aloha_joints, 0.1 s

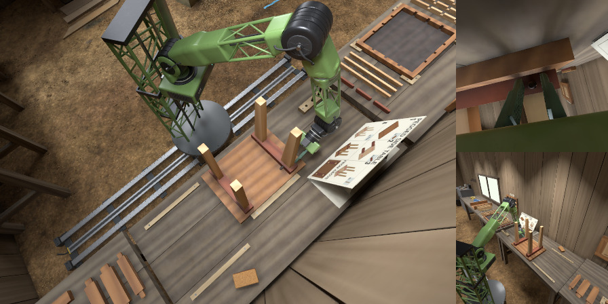R joints 7 58 106 -60 67 -16, 734 -270 41, -43 -75 -50, 87 -50 0, 31. Torso joints 643. Base. Camera 714 -694 1157, -24 31 -92, 93 34 -13
[0.114, 1.009, 1.848, -1.041, 1.173, -0.280, 0.29, 0.643, 0.000, 0.000, 0.000]

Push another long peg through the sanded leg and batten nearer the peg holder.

[0.114, 1.010, 1.848, -1.041, 1.173, -0.280, 0.29, 0.643, 0.000, 0.000, 0.000]
